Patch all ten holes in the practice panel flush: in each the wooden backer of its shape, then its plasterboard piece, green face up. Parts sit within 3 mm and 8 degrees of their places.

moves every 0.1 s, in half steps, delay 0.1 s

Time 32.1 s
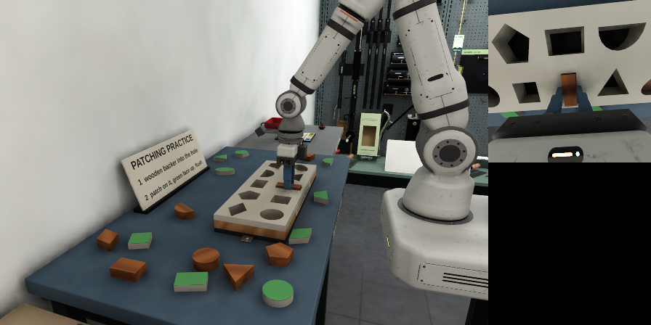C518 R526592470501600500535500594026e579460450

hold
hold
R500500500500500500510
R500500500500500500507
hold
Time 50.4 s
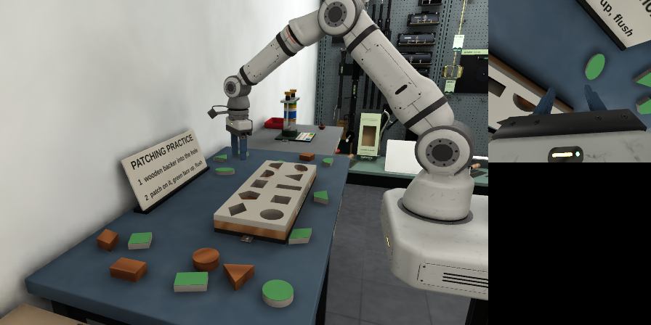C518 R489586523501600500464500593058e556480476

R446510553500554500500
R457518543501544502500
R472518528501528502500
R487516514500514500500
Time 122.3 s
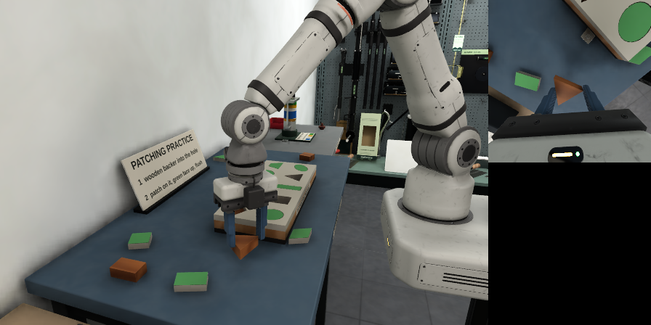C518 R496587395500600500590500543053e562469420

R540486599502494499500
R541496601502492499500
R542500602500492500500
R542500602500492500500
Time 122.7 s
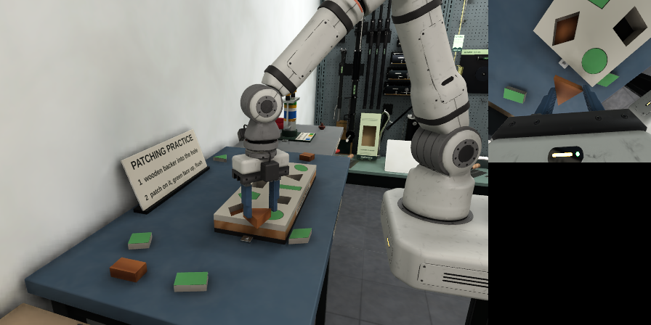C518 R504583415500600500588500548053e572463430

R541498601502494499500
R541500601502494499500
R541500601502492499500
R540500603502492499500
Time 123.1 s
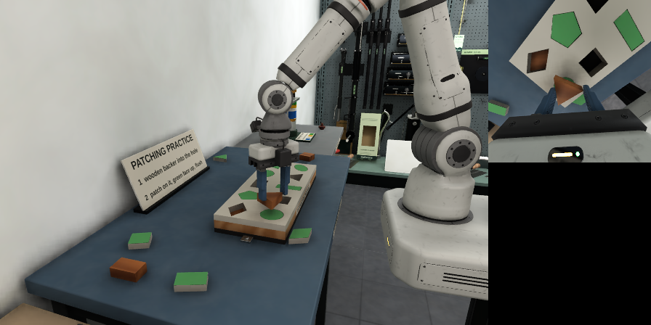C518 R513583436501600499585500552053e579460438

R540498603502494499500
R541500601502494499500
R541500601502492499500
R542500602502492499500
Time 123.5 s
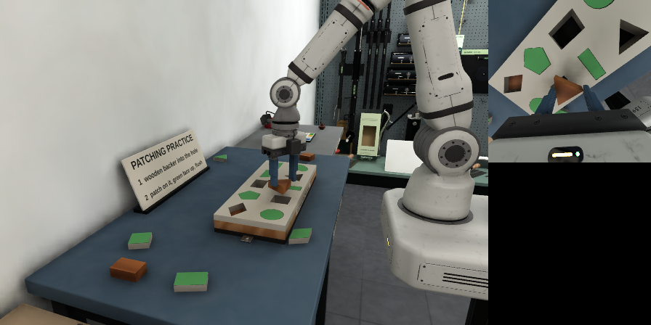C518 R521583457501600499583500556053e584458444

R540500603502492499500
R540502603502494499500
R540504599502494499500
R533508582502494499500
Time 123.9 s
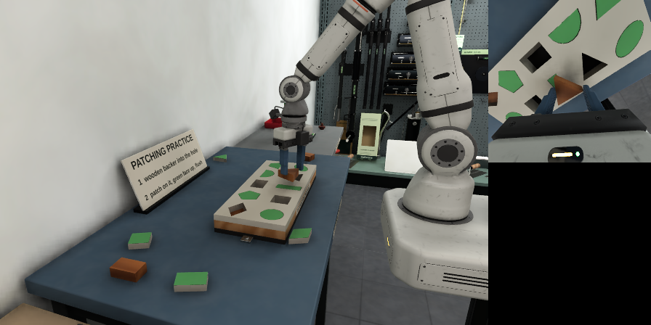C518 R530583478501600499579500561053e587458450

R523514562
R511516535502498499500
R503516514
hold
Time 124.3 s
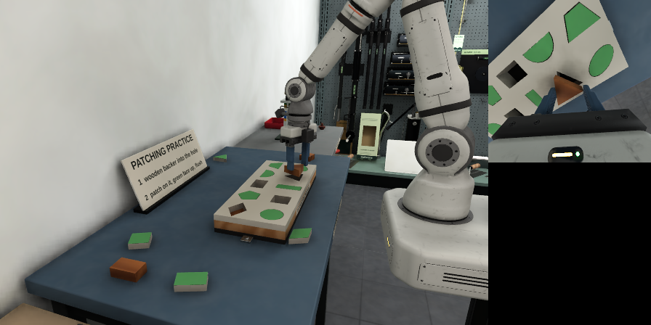C518 R535586492501600499578500563053e586459456

R500504500
hold
hold
hold
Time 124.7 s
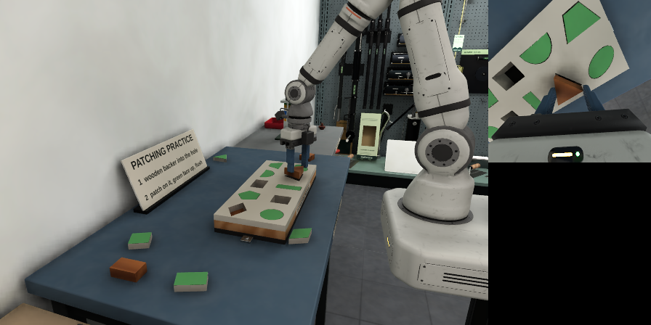C518 R535587492501600500577499563053e585459456

R500500500
R500502500500498500500
R500506500
R500510500
R500512500
R500510500
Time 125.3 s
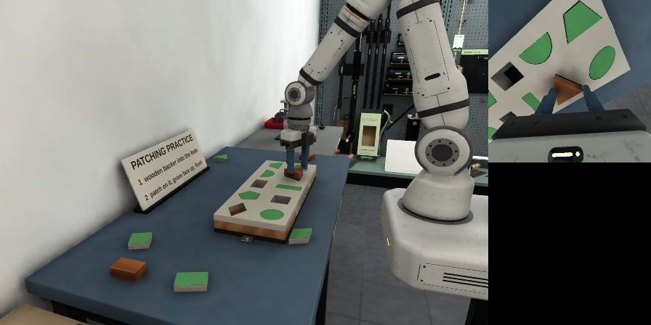C518 R535588492501600500577499564053e585460457

R500510500
R500510500
R500510500
R500510500
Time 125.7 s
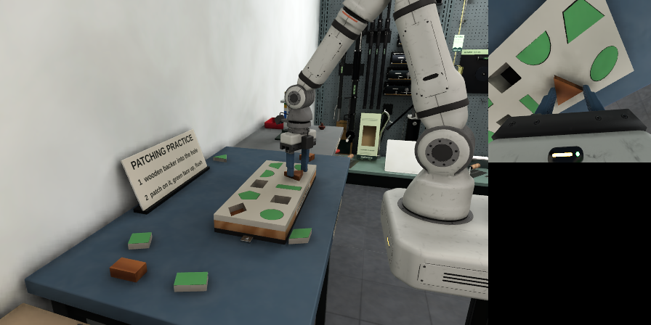C518 R535591492501600500577499564053e583460458

R500508500
hold
R500502500
hold
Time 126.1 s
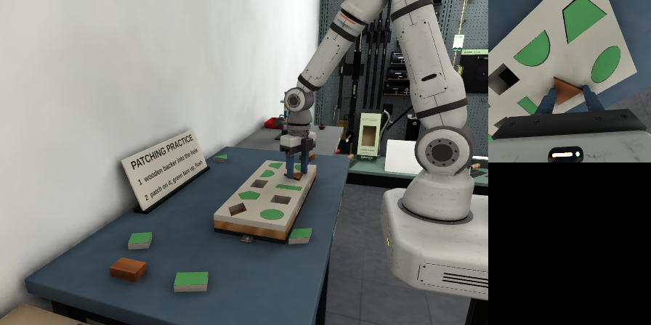C518 R535592492501600500577499564053e582461459

hold
R500500500500500500510
R500498500500500500507
hold
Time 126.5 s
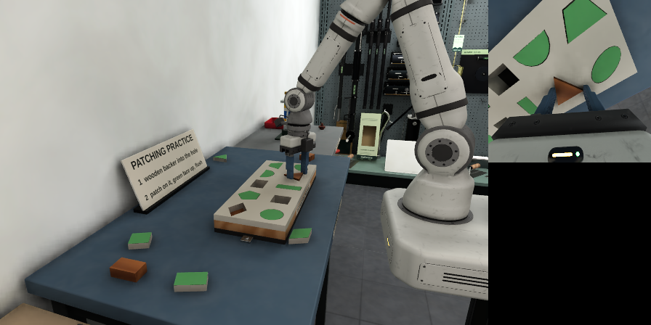C518 R535592492501600500577499564058e582461459

R500500500
R500492496500498500500
R501476488500496500500
R498466470501488502500
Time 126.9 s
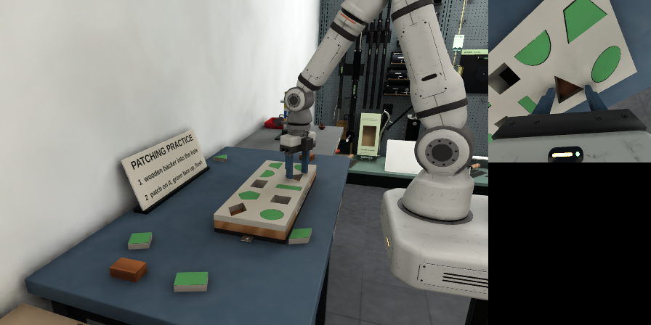C518 R535591491501600500576499565060e582461459

R495468442500478500500
R492478419500468500500
R491490404500462500500
R492498396498460501500
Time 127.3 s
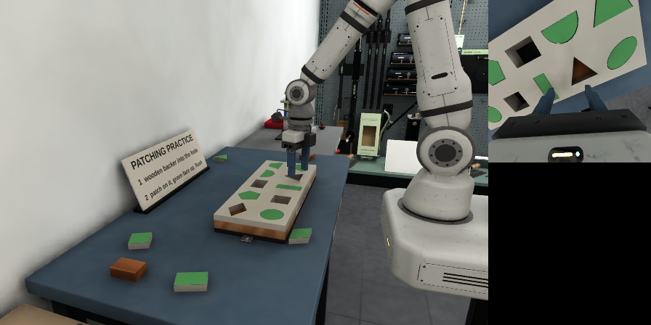C518 R534586478501600500564499577060e588458451

R491500395498460501500
R489500395497458499500
R489500395499458498500
R489500395500460500500
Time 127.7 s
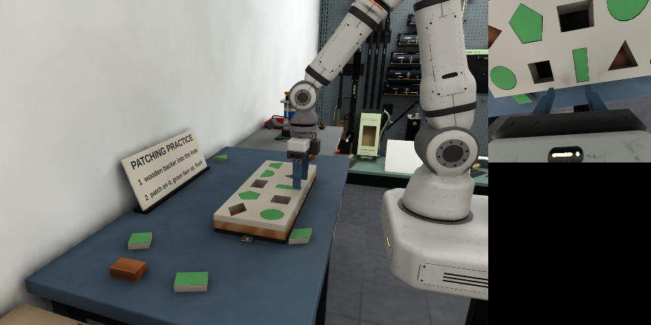C518 R532586457501600500538499592060e590457444

R491500395498460501500
R491500395498458501500
R489504395497458499500
R490510406497464499500
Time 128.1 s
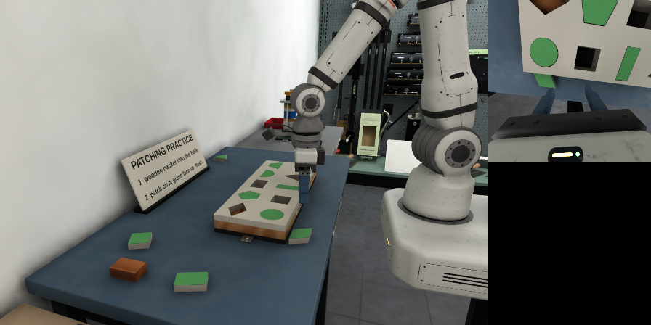C518 R530586435501600501510499600060e590457438

R491518426498472501500
R496522453498482501500
R498520479
R499514494
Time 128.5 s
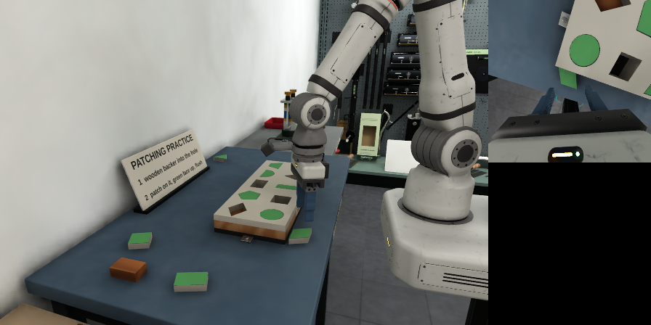C518 R529589422501600501492499600060e585458433

hold
R500502500
hold
hold
hold
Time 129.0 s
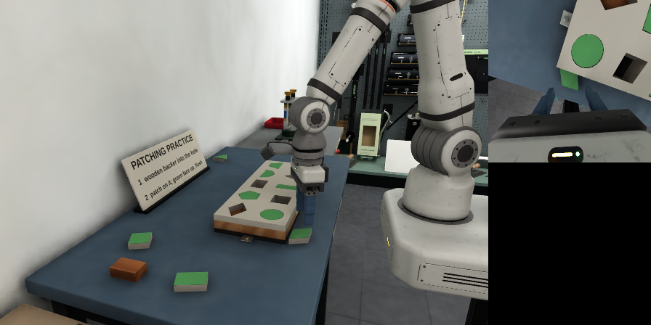C518 R528591422501600500492500600060e583458433

R500506500500498500496
R501514502
R501528502500500500496
R500538500
R500544500500500500496
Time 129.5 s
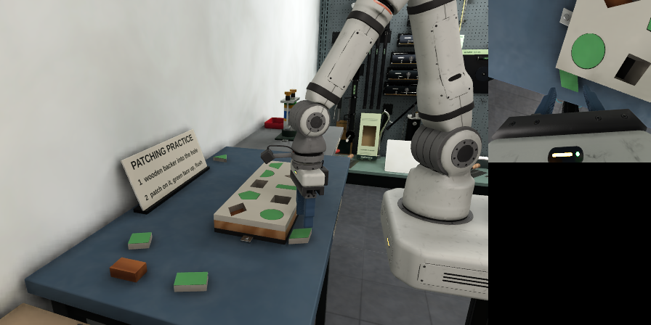C518 R529594422501600500491500600053e581459432

R500542500
R500528500
R500514500
hold
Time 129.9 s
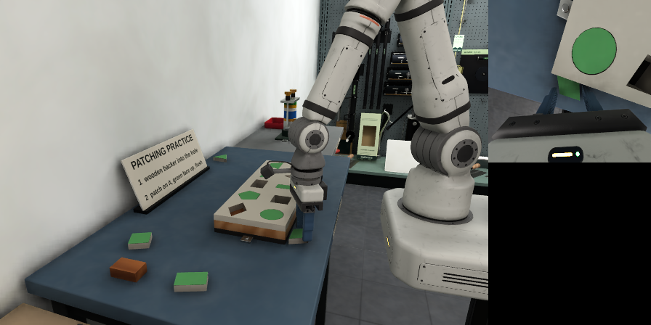C518 R528602422501600500491500600049e573462431

hold
R500498500500500500496
hold
hold
hold
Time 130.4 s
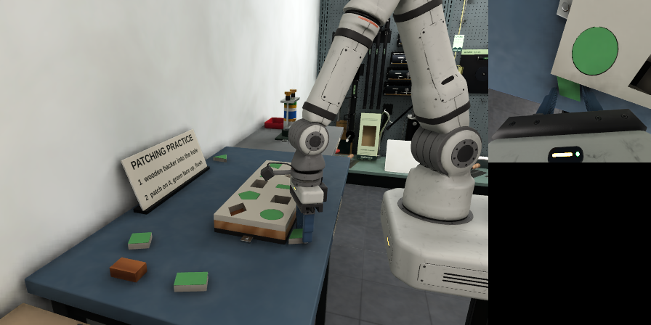C518 R529602422501600500491500600045e572462431

R500500500500500500496
hold
R500500500500500500496
hold
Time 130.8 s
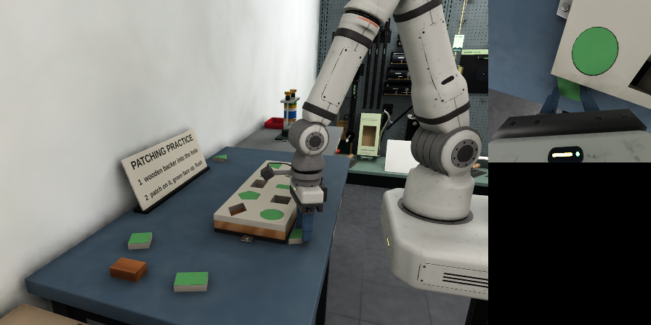C518 R529602422501600500491500600040e572462431

R500500500500500500496
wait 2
R500478500
R500456500
R500430500
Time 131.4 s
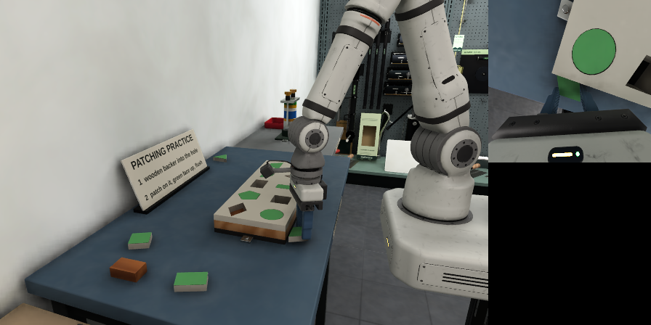C518 R528599422501600500491500600039e574462431

R495420503500498500500
R462436517500484500500
R427464533500468500500
R402488541502458499500
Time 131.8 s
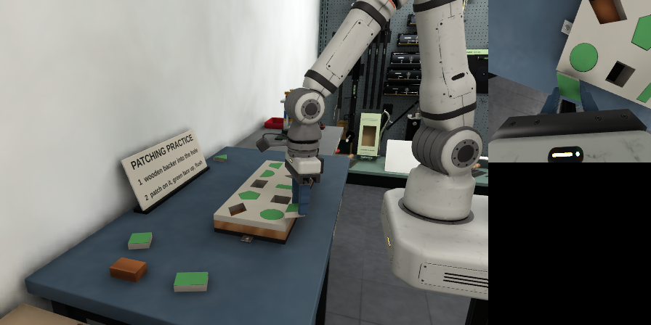C518 R524586424500600500483500599039e585458434

R397498544502456499500
R399500545500456500500
R401504544501458502500
R417510536501464502500
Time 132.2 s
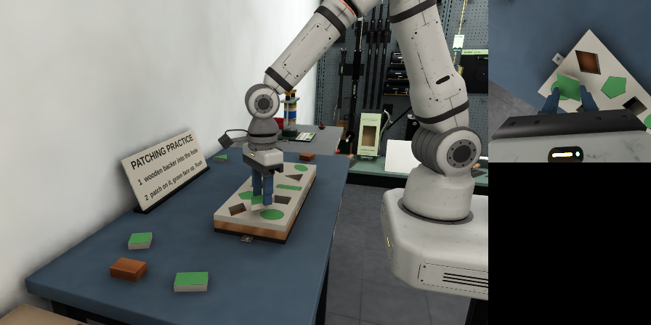C518 R502585433502600500454501589039e571463436

R439514527501472502500
R467516515501484502500
R488514506
R498510501
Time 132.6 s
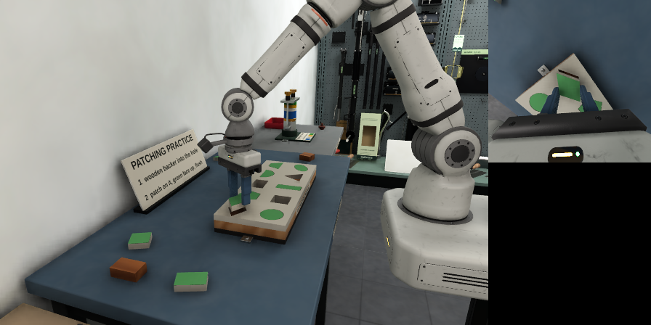C518 R491588438501600500439500579039e561468438

hold
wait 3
R500502500
R502504499500498500500
R503506501
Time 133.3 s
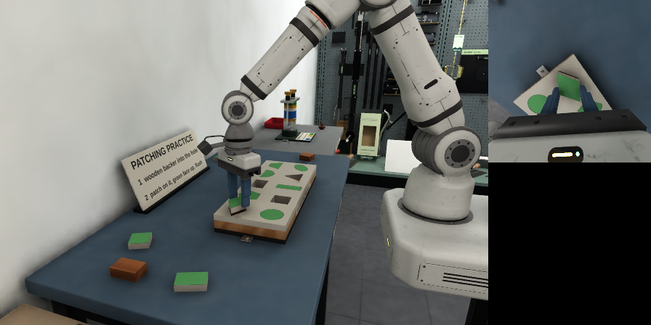C518 R491589438501600500439500579039e560468438

R500508500
R500508500
R500508500
R500510500
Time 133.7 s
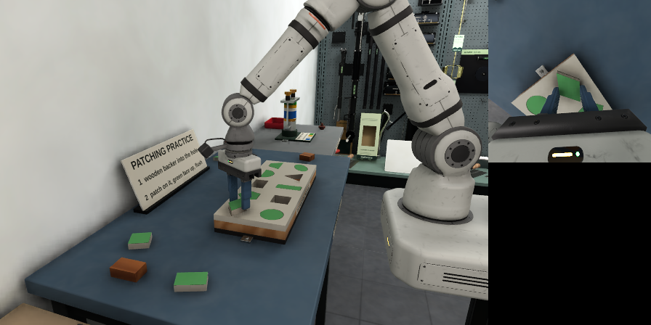C518 R491590438501600500439500579039e559469438

R500510500
R500508500
hold
hold
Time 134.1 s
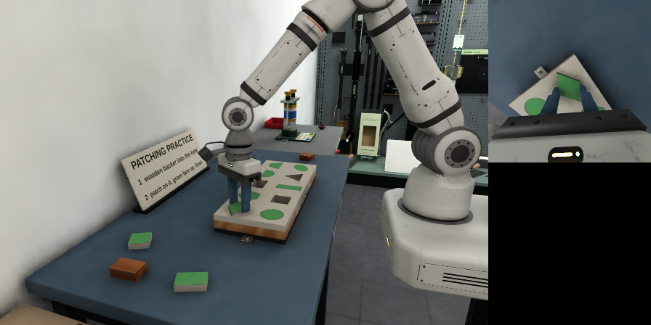C518 R491592438501600500439500579039e558470438

R500500500500500500510
R500500500500500500507
hold
hold
R499496498500500500510
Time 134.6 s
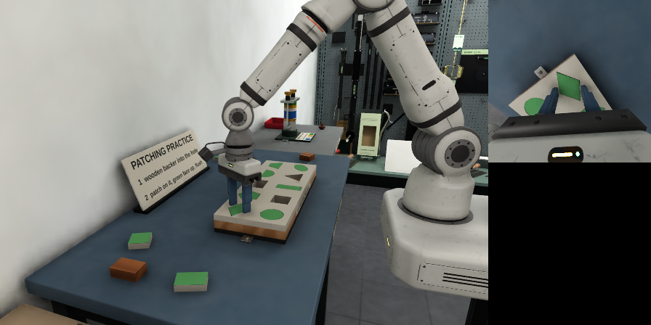C518 R491593438501600500439500579046e558470438

R495482494500502500500
R486468487500508500500
R467466470500518500500
R444474452500528500500
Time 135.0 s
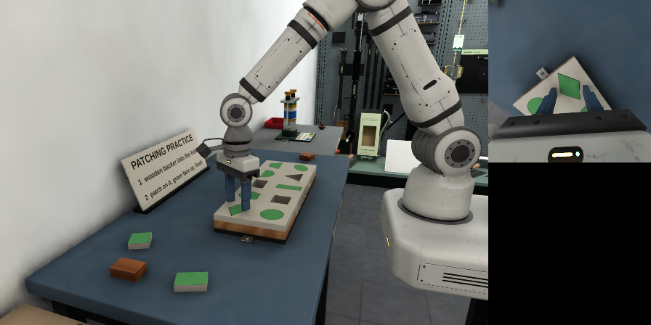C518 R490589437501600500441500580055e559469438

R428488438500536500500
R422496432498540501500
R421498430498542501500
R420498431500542500500
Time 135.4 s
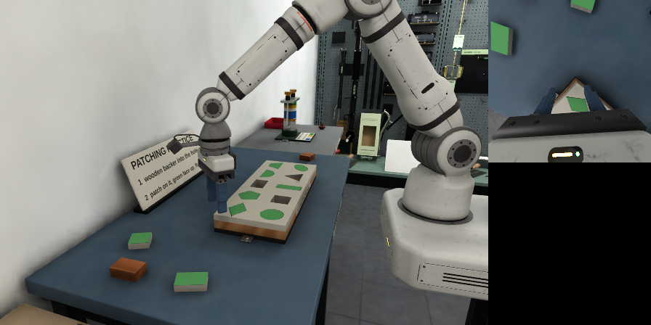C518 R476586425501600500462500592056e552474432

R420500431500542500500
R420502431498542501500
R421500430498542501500
R421500430500540500500
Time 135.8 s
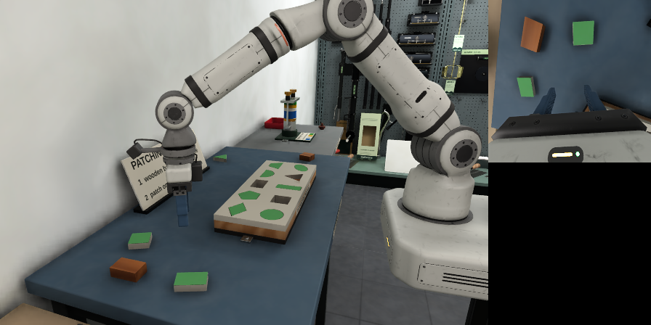C518 R459586411501600500491500600056e540485425

R420504431501540502500
R423506434499540503500
R436512445499534503500
R455518460498524501500
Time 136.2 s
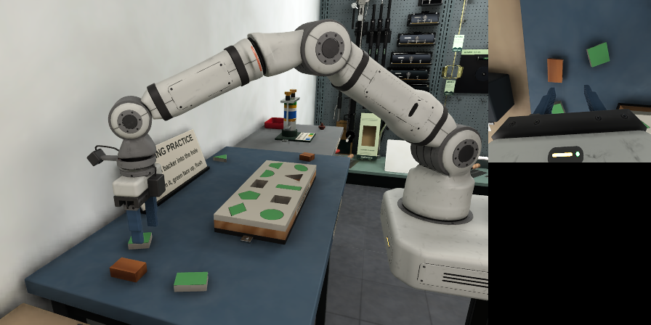C518 R443586396501600501521499598056e529501418

R476520479500514500500
R489516492
hold
R500502500
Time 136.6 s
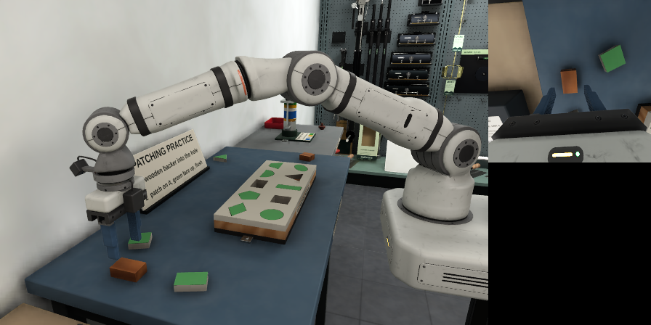C518 R436590391501600501533499594056e523513414

hold
hold
hold
R500520500
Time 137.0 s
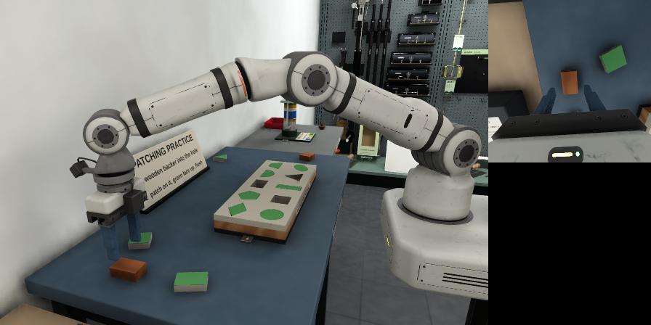C518 R436591391501600501533499595056e523513414

R500542500
R503550501
R501540502498500501496
R500522500
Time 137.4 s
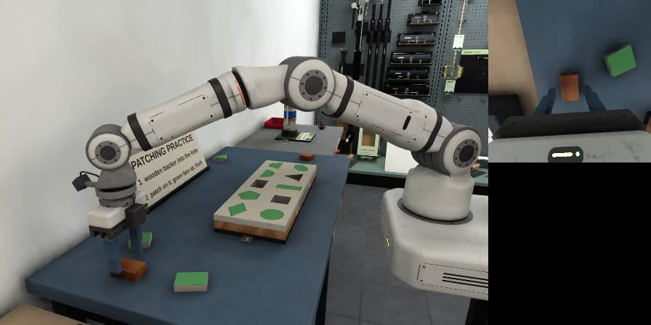C518 R436598391501600501532499595056e522515414

R500510500
R502504499500500500496
hold
R500498500500500500496
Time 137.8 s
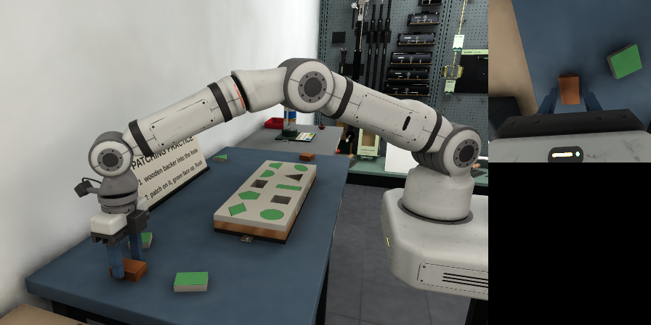C518 R436601391501600500532500595048e522516414

hold
R500500500500500500496
hold
R500498500500500500496
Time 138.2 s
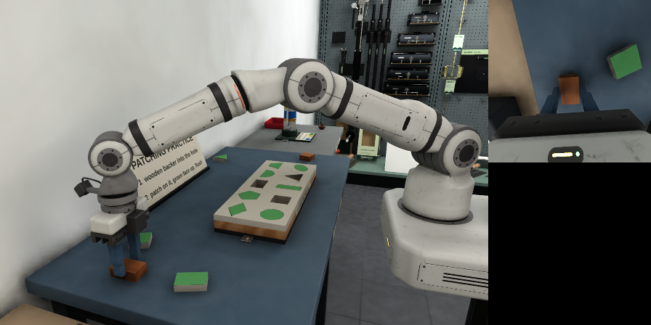C518 R436601391501600500532500595040e522516414

R500498500
R500500500500500500496
R503496501
R503478501500498500496
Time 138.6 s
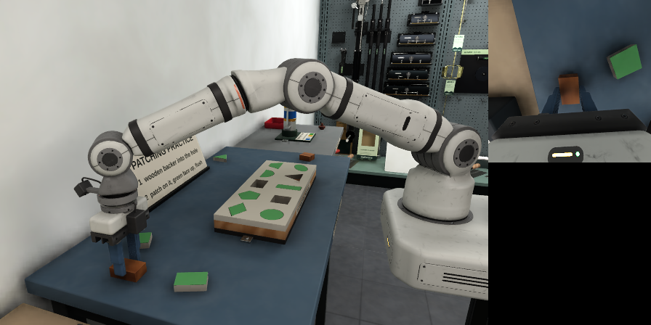C518 R436601391501600500532500595036e522516414

R505456506500496500500
R515438521500490500500
R533430542500480500500
R551438564500468500500
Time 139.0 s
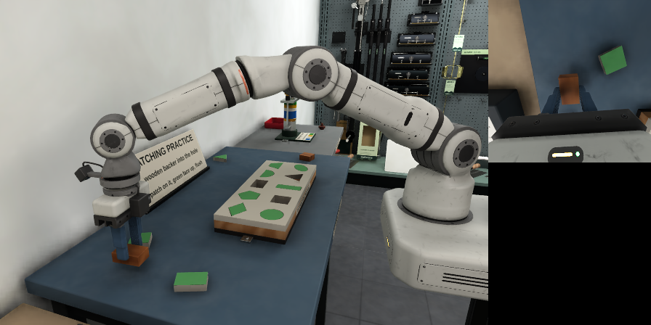C518 R438591394501600500527500596036e524510415

R564456580502460499500
R570478588502456499500
R571490589500454500500
R572496591500454500500
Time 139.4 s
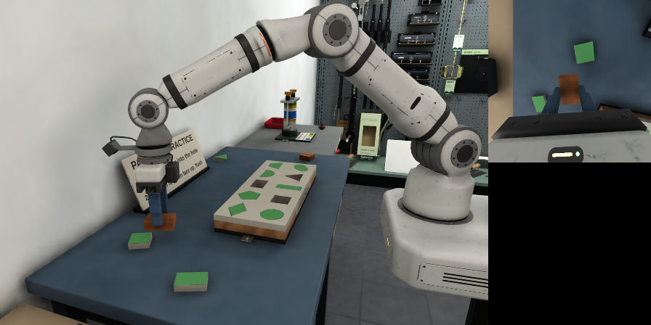C518 R452584410500600500498500600036e535491424

R572496591502454499500
R572498591502454499500
R572500591502454499500
R573500593500454500500
